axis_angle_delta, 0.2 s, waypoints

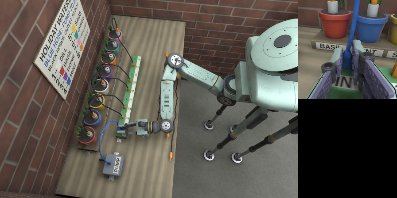R 800 287 72, 98 13 -18, 14 -99 4, 13. Base. Camera 601 621 1131, 6 -45 -89, -99 -13 0

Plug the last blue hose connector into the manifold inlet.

position: 0.1 -0.1 -1.2; rotation: 0.40 0.92 0.00 0.9; gripper: 0.0
base: 0.0 0.0 0.1
